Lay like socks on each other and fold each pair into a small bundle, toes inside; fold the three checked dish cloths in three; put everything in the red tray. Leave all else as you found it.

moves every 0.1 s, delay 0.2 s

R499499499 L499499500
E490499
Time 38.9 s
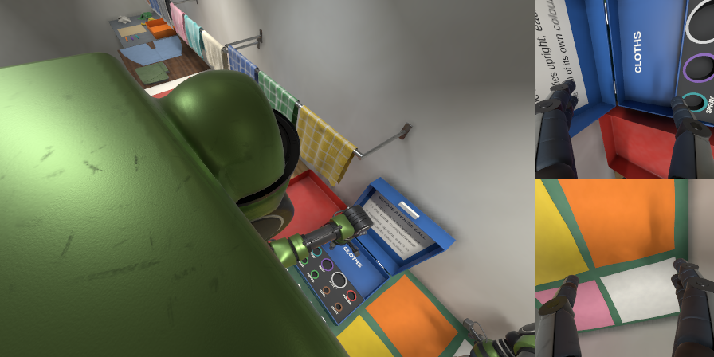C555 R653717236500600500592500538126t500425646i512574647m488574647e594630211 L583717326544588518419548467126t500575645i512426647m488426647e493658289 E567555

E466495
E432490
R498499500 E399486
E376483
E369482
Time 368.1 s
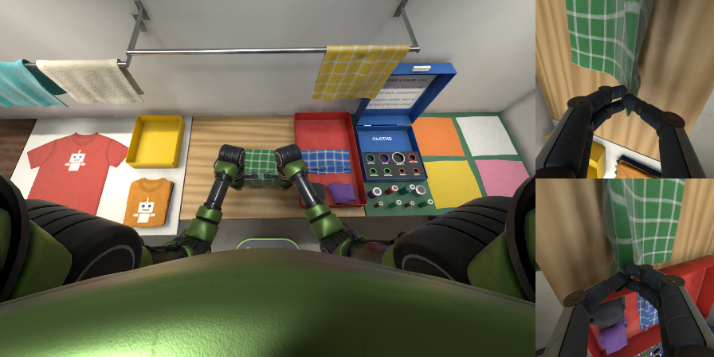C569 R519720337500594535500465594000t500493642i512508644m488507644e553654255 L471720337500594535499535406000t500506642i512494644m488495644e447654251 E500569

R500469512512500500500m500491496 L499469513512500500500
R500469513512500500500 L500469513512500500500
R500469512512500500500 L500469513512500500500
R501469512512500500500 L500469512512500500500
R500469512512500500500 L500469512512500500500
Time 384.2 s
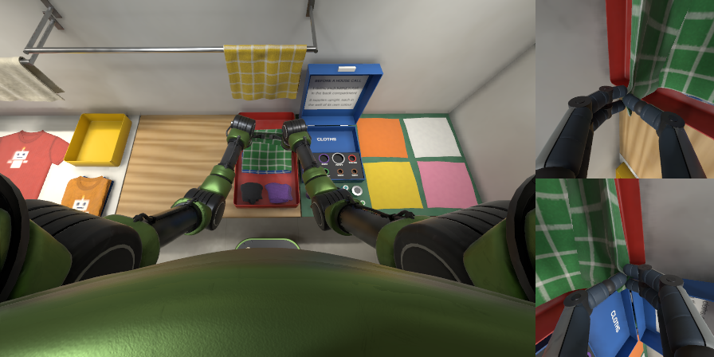C569 R523719395496566575507425566000t500494642i512507644m488507644e547646283 L476716395496566575493574433000t500506642i512495645m488495644e456646284 E500569

R502509498 L501512498499500498500
hold
hold
hold
hold
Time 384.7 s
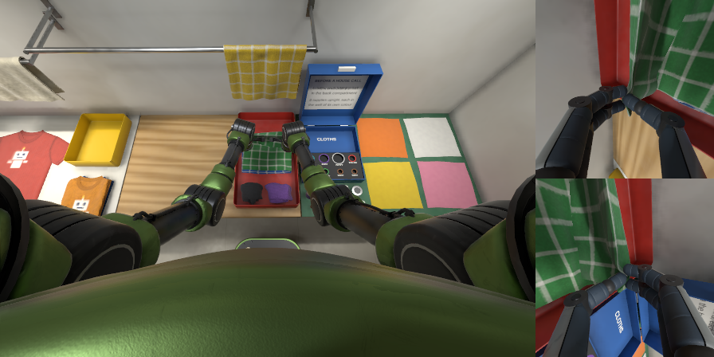C569 R524724394498568573505427568000t500494642i512507644m488507644e546645286 L477722395497568573495573432000t500506642i512495645m488495644e456645286 E500569

R501500491499499499500 L500500491499499500500
R501500484497499499500 L500500483498499500500
R501500478496499499500 L501501477496499499500
R501500477496499499500 L501501476496499499500
R501500477496499499500t500511495 L501501476496499499500
R502501478496499499500 L501502476496499499500
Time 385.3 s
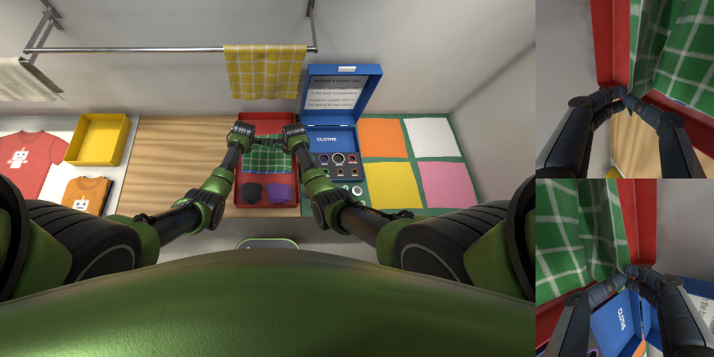C569 R524724390497570571504429570000t500494642i512507644m488507644e547647282 L477722390497570572496571430000t500506642i512495645m488495644e456647282 E500569

R501503480495499499500 L501504478496499499500
R501507481495499499500i500491496 L500507480495499499500
R500508482495499499500 L500509481495499500500
R500509482494499499500 L499510481494499500500
R500509482494499499500 L500510481494499500500
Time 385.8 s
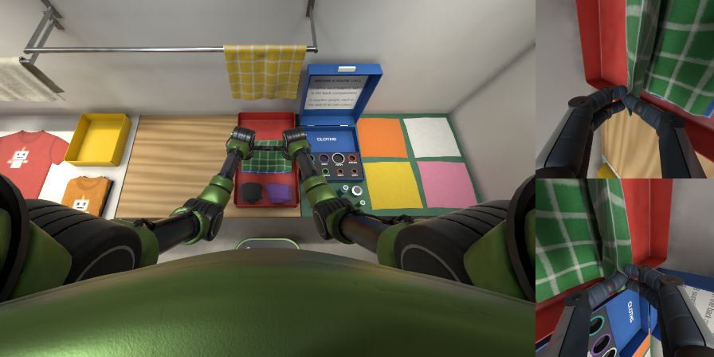C569 R524726382497574567502433575000t500494642i512507644m488507645e548649277 L477724381497574567499567426000t500506642i512495645m488495644e454649277 E500569

R500509482494499499500 L500510481494499499500
R500510481494499499500 L500511481494499499500
R500510482494499500500 L499511481494500499500
R500511484495499500500 L499512483494500499500
R500512486495499500500 L500513485495500499500
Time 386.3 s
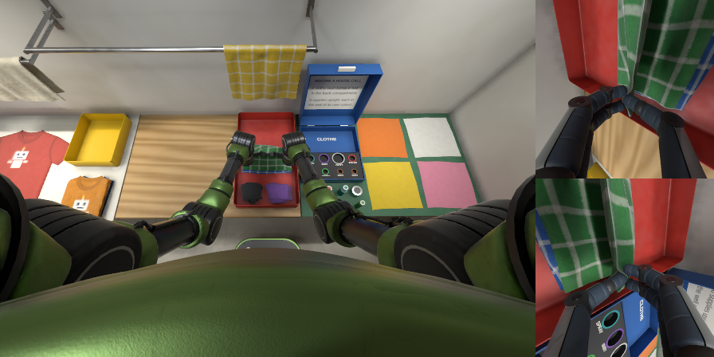C569 R524730374498580560500440580000t500494642i512507644m488507645e548650275 L477729373497580560500560420000t500506642i512495645m488495644e454650274 E500569

R500513487495500499500 L500514486495499499500
R500513487495500499500 L500515487495499500500
R500514487495500499500 L500515487495500500500
R500514487495500499500 L500515487495500499500
R500514488495500499500 L500515486495500499500
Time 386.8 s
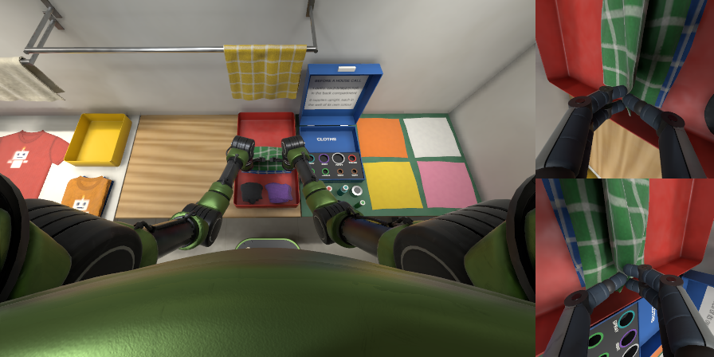C569 R524736368498585553499447585000t500494642i512507644m488507645e548650275 L477735367497585553501553415000t500506642i512495645m488495645e454650274 E500569

R500512488495499499500 L499514487495500499500
R500509491 L499510491
hold
hold
hold
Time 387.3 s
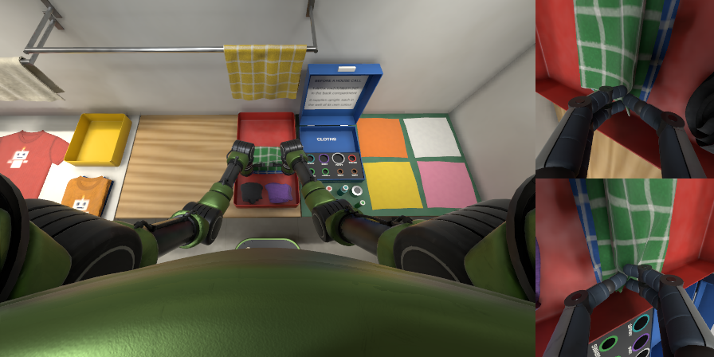C569 R524742363498588547497453588000t500494642i512507644m488507645e548649276 L477742362498588547502547412000t500506642i512495645m488495645e454650275 E500569

R501500496501501500500 L500501496501500500500
R501502492502502500500 L500502493502500500500
R501503488503502500500 L500504491503501500500
R500503488503502500500 L500504491503501499500
R500502491 L500503493
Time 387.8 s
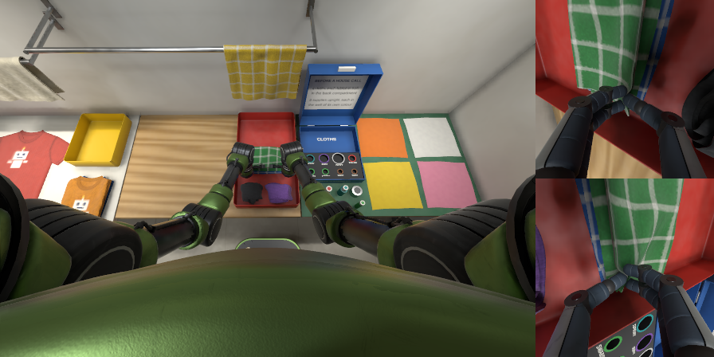C569 R524743361499588548498452588000t500494642i512507644m488507645e548650275 L477743360498588548502548412000t500506642i512495645m488495645e454650274 E500569

hold
hold
hold
hold
hold
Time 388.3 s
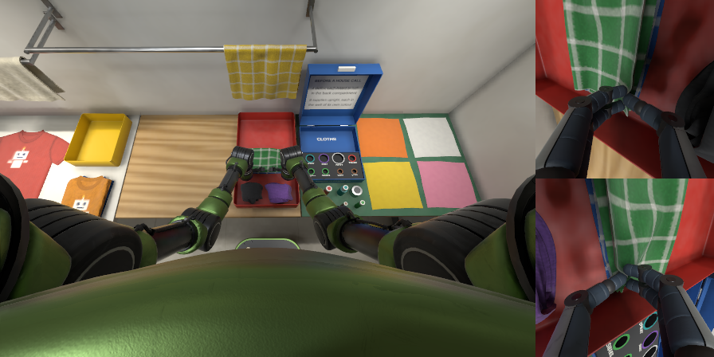C569 R524744359500587550499450587000t500494642i512507644m488507645e549651271 L477744359500587550502550413000t500506642i512495645m488495645e453651271 E500569

R501499498t500510495m500491496 Lt500489495i500508496m500509496
R501498496500501500500t500509496i500492497m500492497 L500498497500501501500t500496499i500502499m500503499
R501498495t500505498i500496498m500495498 L500498497t500505502i500495501m500495501
R500498495t500496502i500504501m500503501 L500498496t500510503i500491502m500491502
R500499496t500490503i500509502m500508501 L499498497501501500500t500512503i500489502m500489502
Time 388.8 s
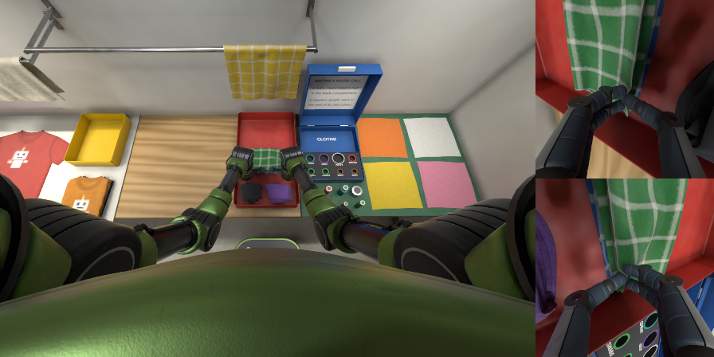C569 R524743358500587550500450587000t500494642i512507644m488507645e549651271 L477743358500587550501550413000t500507643i512494645m488494645e453651271 E500569

R500498496t500489504i500510503m500509502 L499498497t500508502i500493501m500493501
R500498496500501500500t500489502i500510501m500510501 L499498497501502500500t500506500i500493500m500493500
R500497495t500494501i500505501m500506501 L500498496i500496500m500496500
R500495492t500495500i500505500m500505500 L500496493t500504500i500496500m500496500
R500493489t500496500i500504500m500504500 L500493490t500504500i500496500m500496500
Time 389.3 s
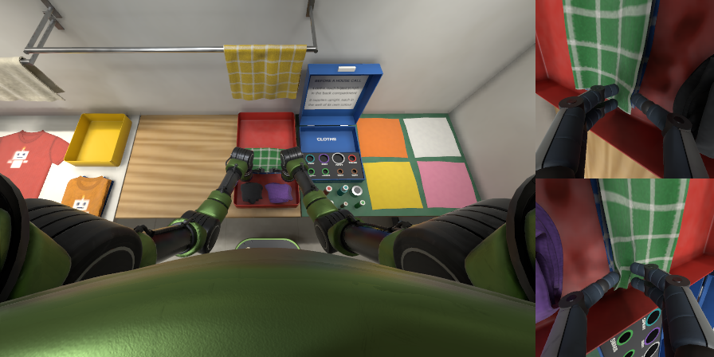C569 R524743357500587550501450587018t500482646i512517646m488517646e549651269 L477743357500586550499550414019t500519645i512483646m488483646e452651269 E500569

R500492487i500504500m500504500 L500491487
R500490487t500497500i500504500m500504500 L500490486t500504500i500496500m500496500
R500490487t500497500 L500490486
R500489488501500500500t500497500i500503500m500503500 L500489488i500497500m500497500
R500483491504500500500 L500483492503500500500t500501500
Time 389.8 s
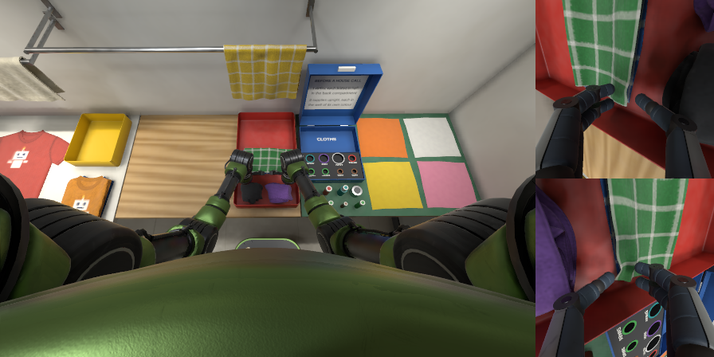C569 R524740353501587550501450587029t500477646i512523647m488523647e551652264 L477740353500586551499551414030t500524645i512477647m488477647e451653264 E500569

R500476495508500500500t500498500i500502500m500502500 L500476496507500500500t500502500i500498500m500498500
R500470499511500500500 L500470499511500500500
R500468500512500500500t500498500i500502500m500502500 L500468499512500500500t500502500i500498500m500498500
R500468500512500500500m500501500 L501468500512500500500i500499500
R500470500511500500500 L500470500511500500500
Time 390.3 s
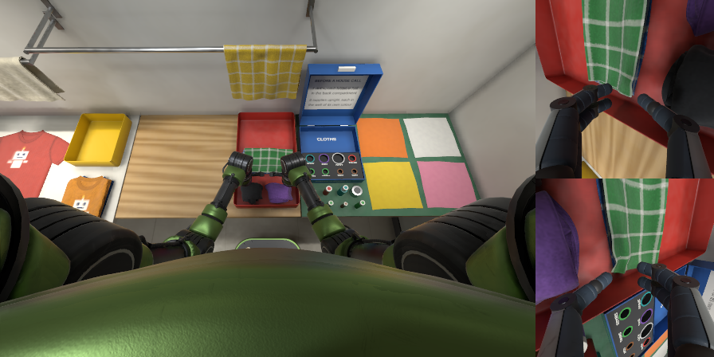C569 R524731350501582557501443582035t500473646i512525647m488525647e554654255 L477731351500582557499557418035t500527645i512475647m488475647e448654255 E500569

R500479500508500500500 L500479500508500500500
L500489500
hold
hold
hold
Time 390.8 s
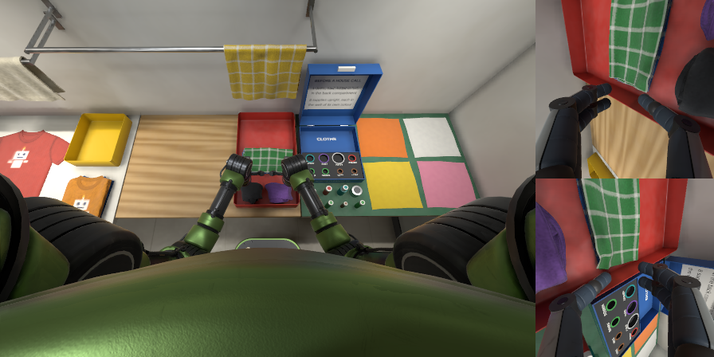C569 R524721351500575567501433575037t500472646i512527647m488526647e556654248 L477721352500574567499567426037t500528645i512474647m488473647e446654248 E500569

R500494503507500500500 L499494503507500500500
R499488507513500500500 L498489507513500500500
R498484511518500500500 L497485510518500500500
R498483512519500500500 L497483511519500500500
R499484512520500499500 L497484512520500499500
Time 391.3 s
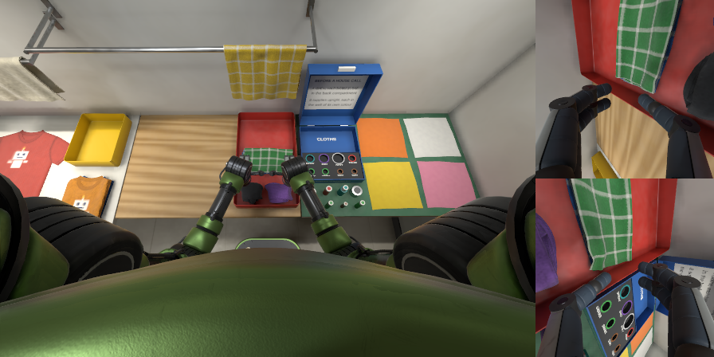C569 R524719353501568573501427568037t500472646i512527647m488526647e557654246 L476719353500568573499573432037t500528645i512474647m488473647e445654246 E500569

R499484513520500499500 L497484513520500499500
R498484512520500500500 L496484513519500500500
R498484513519500500500 L497484513519500500500
R499484512519500500500 L497484512519500500500
R499484512520500500500 L497484512520500500500
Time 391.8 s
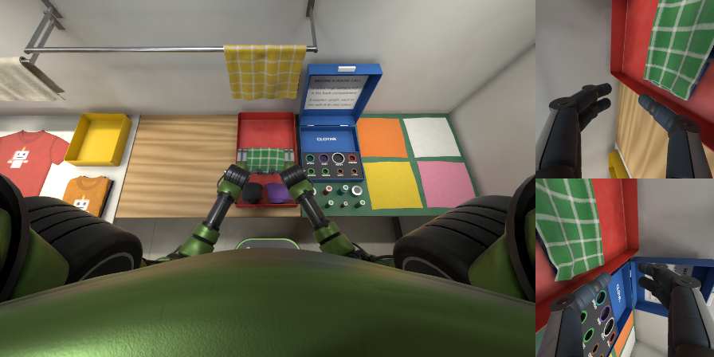C569 R524712359501544590501410544037t500472646i512527647m488526647e560654241 L475712360501545589499589455037t500528645i512474647m488473647e442653240 E500569

R499483513521500500500 L498483513521500500500
R499481515521500500500 L499481515521500500500
R500480517522500500500 L500480516522500500500
R500480517522500500500 L500480517522500500500
R500480517522500499500 L500480517522500500500
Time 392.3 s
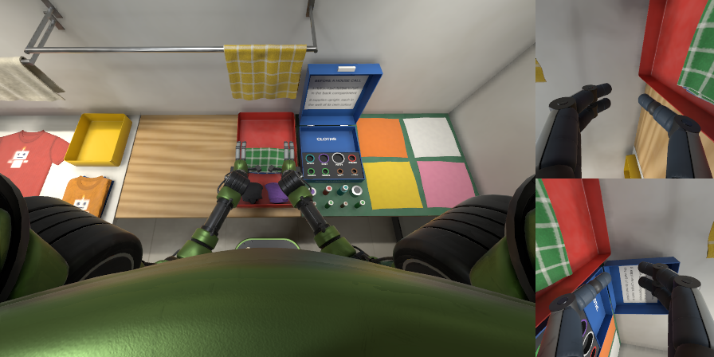C569 R523704366502516599500401516037t500472646i512527647m488526647e561653240 L474704367501516599500599484037t500528645i512474647m488473647e441653238 E500569

R500480516522500499500 L500480517522500500500
R500480516522500500500 L500480517522500500500
R500480516522500500500 L500480516522500500500
R500481515521500500500 L500481515521500500500
R500481514520500500500 L500481514520500500500
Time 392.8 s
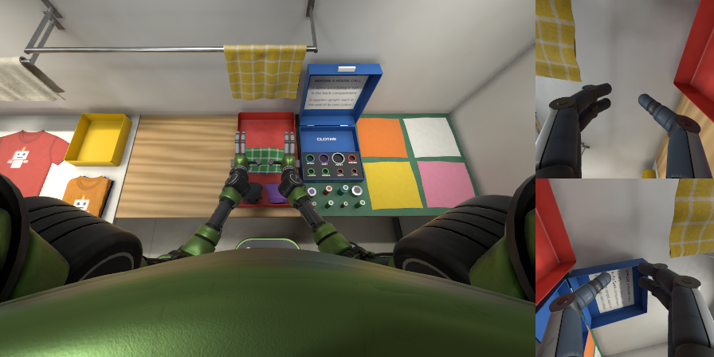C569 R523695374502483599500401483037t500472646i512527647m488526647e559654244 L474695374500483599500599517037t500528645i512474647m488473647e443654242 E500569

R500482513519500500500 L501482513519501500500
R500481514519500500500 L501482513519501500500
R500481514520500500500 L501481514520500500500
R500480515521499500500 L500480515521500499500
R499480515522499500500 L501479515522500499500
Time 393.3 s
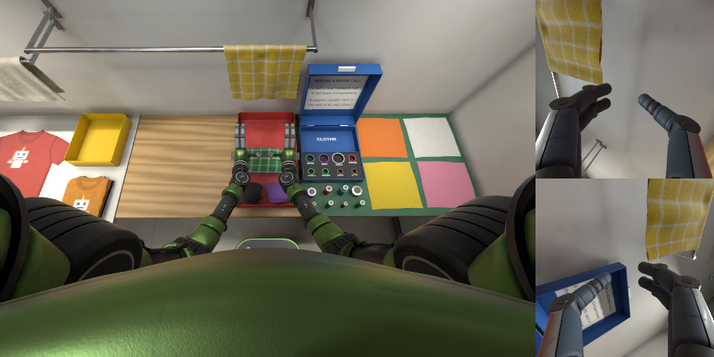C569 R524686380502455589499411455037t500472646i512527647m488526647e554654252 L474687381501456590500590544037t500528645i512474647m488473647e447654251 E500569

R499479516522499500500 L501479515522501500500
R498482512518499500500 L502482512519501500500
R499488507511499500500 L501488507
R500495501505500500500
hold
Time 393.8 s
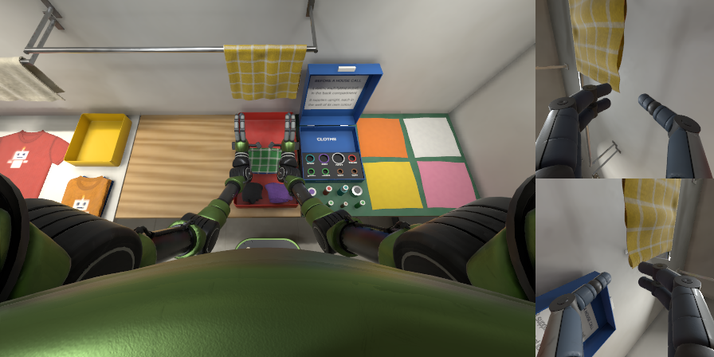C569 R523678386501431572499428431037t500472646i512527647m488526647e548651268 L474678387501431572500572569037t500528645i512474647m488473647e452652267 E500569

R500498497
hold
hold
hold
R499499500 L500500501
